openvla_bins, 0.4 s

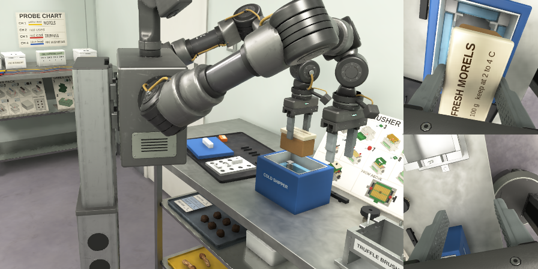R 337 49 1035, -3 95 32, -85 15 -51, 56. L 312 -2 1375, -3 95 32, -84 15 -51, 58. Base. Camera 666, 3 -95 -32

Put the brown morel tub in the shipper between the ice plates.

128 128 128 128 128 128 131 128 153 138 130 128 129 127 128 128 128
